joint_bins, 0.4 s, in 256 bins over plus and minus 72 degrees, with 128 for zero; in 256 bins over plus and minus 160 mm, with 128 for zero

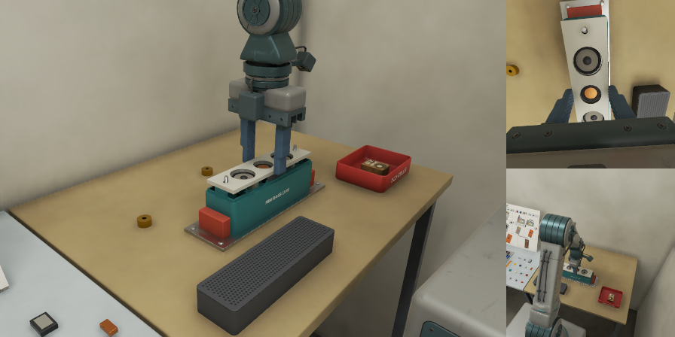R joints -6 27 5 121 -5 32 99, 480 74 884, 1 -1 -100, -100 -10 0, 52. Torso joints 513. Camera 70 514 1138, 64 -65 -41, -70 -71 2

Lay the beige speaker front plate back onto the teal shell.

128 128 128 128 128 129 128 157 128
